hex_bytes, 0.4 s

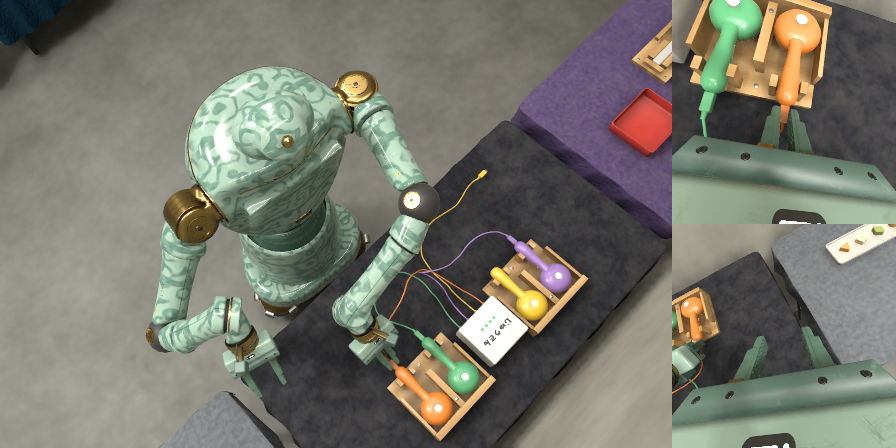R -225 1325 122, 34 72 -60, -88 1 -48, 50. L 53 1466 188, 45 77 -46, -72 0 -70, 12. Base. Camera 1518, -5 93 35, 100 6 0

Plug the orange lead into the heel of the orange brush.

8008008008008008008C87D07F87D2800800800FFF805800801
